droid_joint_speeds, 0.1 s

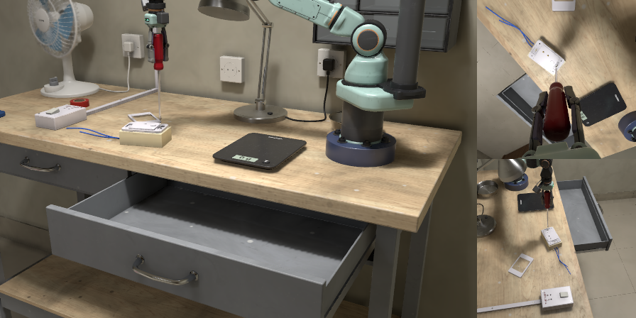R joints 33 61 -1 28 -62 89 -85, 457 -238 388, 1 -1 -100, -91 -41 -1, 27. Camera 658 1141 617, -27 -90 -35, -96 29 0

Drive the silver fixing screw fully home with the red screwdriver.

[0.01, 0.01, 0.01, -0.04, -0.07, 0.04, -0.31, 1.00]
